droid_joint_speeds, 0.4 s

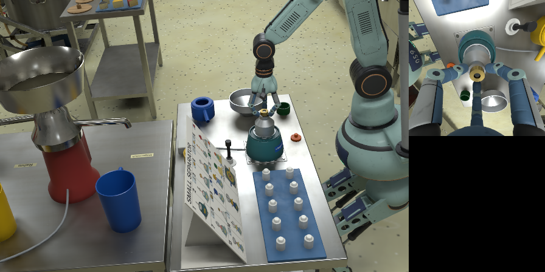R joints 6 -1 130 1 41 33, 315 -33 185, 0 0 -100, 77 -64 0, 37, tips 0 -27 147, 23 13 146, -23 13 147. Torso joints 183. Base. Camera 488 1333 1063, 3 -82 -58, -100 2 -9

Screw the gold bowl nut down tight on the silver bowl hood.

[0.00, 0.00, 0.00, 0.00, 0.00, -2.06, 0.74, 0.000, 0.000, 0.000, 0.000, 0.000, 0.000, 0.000, 0.000, 0.000, 0.000, 0.000, 0.000, 0.000]
